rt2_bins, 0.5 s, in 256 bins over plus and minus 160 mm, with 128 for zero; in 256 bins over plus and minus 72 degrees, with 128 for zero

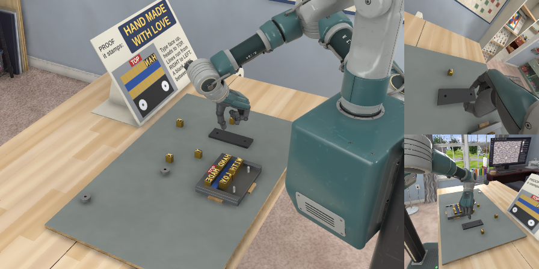R 514 -181 81, 5 -2 -100, -23 -97 1, 16, tips 15 25 124, 15 70 126, 6 43 73, -10 40 66, -21 39 59. Camera -283 707 885, 59 -57 -58, -70 -72 0

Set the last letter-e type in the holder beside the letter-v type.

0 170 77 118 129 134 172 211 128 128 128 128 128 128 128 128 128 128 128 128 128 128 128
